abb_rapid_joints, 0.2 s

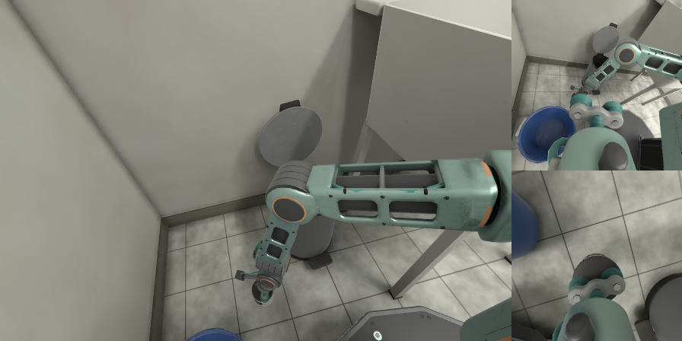R joints 81 -6 7 77 5 10 147, 515 -157 152, 24 6 -97, 58 -81 10, 0. L joints 142 54 42 130 9 -22 113, 440 110 704, 13 -83 -54, -94 -28 19, 40. Torso joints 250. Camera 327 61 1008, 38 -60 -70, -89 -44 -11
T_ROB_R: MoveAbsJ [81.2,-5.6,6.7,77.0,5.1,10.2,147.5], vmax, fine, tool0;
T_ROB_R: g_MoveTo 0.0;
T_ROB_L: MoveAbsJ [142.0,54.3,42.1,129.8,8.8,-22.0,113.2], vmax, fine, tool0;
T_ROB_L: g_MoveTo 40.0;
Set_torso [249.6];

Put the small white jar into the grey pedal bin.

T_ROB_R: MoveAbsJ [81.4,-5.5,6.7,77.3,4.9,10.4,147.3], vmax, fine, tool0;
